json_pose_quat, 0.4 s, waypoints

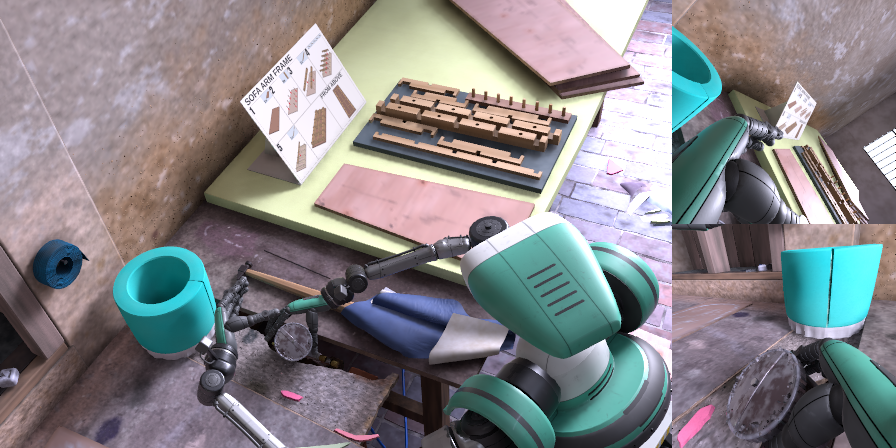R 681 227 24, -15 71 -68, 88 41 24, 96, tips 15 -13 123, 21 106 124, 4 106 125, -13 107 122, -28 104 102. L 678 279 258, -13 -99 0, -99 13 0, 96, tips 15 12 123, 21 -106 124, 4 -106 125, -12 -107 122, -28 -104 102. Base. Camera -199 782 1445, 53 -46 -71, -74 -67 -12
{"right": {"position": [0.681, 0.227, 0.024], "rotation": [0.263, -0.453, -0.798, -0.297], "gripper": 0.096, "thumb": [0.015, -0.013, 0.123], "index": [0.021, 0.106, 0.124], "middle": [0.004, 0.106, 0.125], "ring": [-0.013, 0.107, 0.122], "little": [-0.028, 0.104, 0.102]}, "left": {"position": [0.678, 0.279, 0.258], "rotation": [0.532, 0.464, -0.532, 0.467], "gripper": 0.096, "thumb": [0.015, 0.012, 0.123], "index": [0.021, -0.106, 0.124], "middle": [0.004, -0.106, 0.125], "ring": [-0.012, -0.107, 0.122], "little": [-0.028, -0.104, 0.102]}, "base": [0.000, 0.000, 0.000]}

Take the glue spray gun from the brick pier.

{"right": {"position": [0.681, 0.230, 0.021], "rotation": [0.263, -0.454, -0.798, -0.298], "thumb": [0.015, -0.014, 0.123], "index": [0.022, 0.103, 0.125], "middle": [0.004, 0.094, 0.126], "ring": [-0.013, 0.096, 0.123], "little": [-0.029, 0.096, 0.107]}}
